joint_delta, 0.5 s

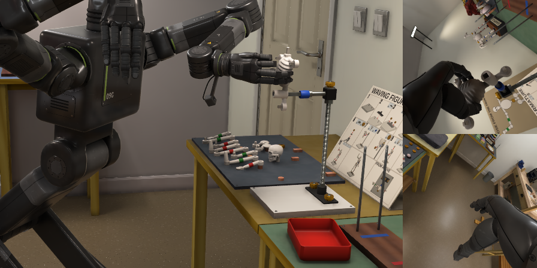R joints 157 67 -114 101 -102 115 -102, 407 -458 429, 0 0 -100, 50 -86 0, 96, tips 15 -12 123, 21 106 124, 4 106 125, -13 107 122, -28 104 102. L joints 121 27 -113 130 14 -96 23, 523 108 348, 79 61 -1, -61 79 0, 52, tips 16 -14 124, 24 -79 126, 6 -82 125, -10 -43 56, -22 -41 51. Torso joints 229. Base. Camera 1025 -1500 617, -40 88 -25, 91 42 3

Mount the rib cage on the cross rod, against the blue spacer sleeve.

R499498500500501500501500 L499508499497496509496485t502467492i498516497m500519496r500500500l501501501 B500500500
